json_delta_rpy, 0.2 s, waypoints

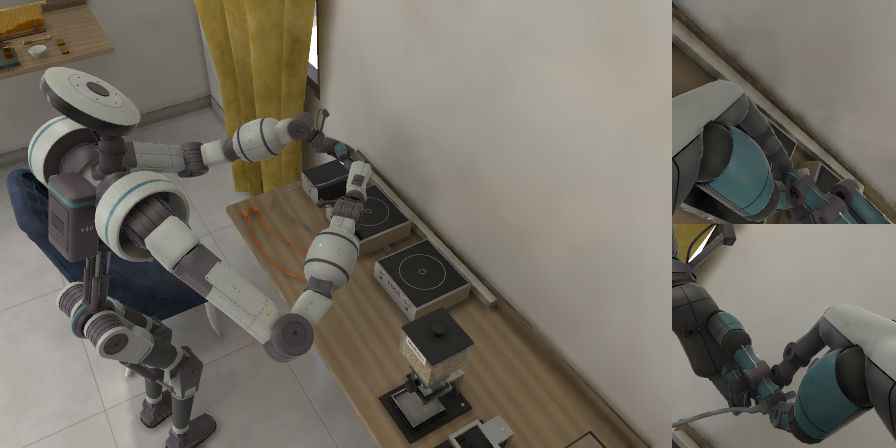R 773 -318 262, 69 42 -59, 58 18 79, 0, tips 21 44 153, 37 67 155, 9 56 79. L 780 -297 254, -19 -94 -28, -79 -2 61, 2, tips 19 -41 153, 25 -73 155, 9 -55 91. Base. Camera -425 -1346 1561, 52 49 -70, 69 -72 0

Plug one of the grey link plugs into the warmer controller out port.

{"right": {"position": {"x": -0.4, "y": 1.2, "z": -0.1}, "rotation": {"roll": 0.1, "pitch": 0.0, "yaw": 0.1}, "thumb": {"thumb_x": 6.4, "thumb_y": 21.9, "thumb_z": -7.6}, "index": {"index_x": -8.0, "index_y": -23.8, "index_z": -11.5}, "middle": {"middle_x": 0.0, "middle_y": 0.0, "middle_z": 0.1}}, "left": {"position": {"x": 0.2, "y": -0.7, "z": 0.3}, "grip": 0.00, "thumb": {"thumb_x": 6.6, "thumb_y": -35.0, "thumb_z": -14.0}, "index": {"index_x": 5.7, "index_y": 32.2, "index_z": -13.9}, "middle": {"middle_x": 0.0, "middle_y": 0.6, "middle_z": -3.7}}}
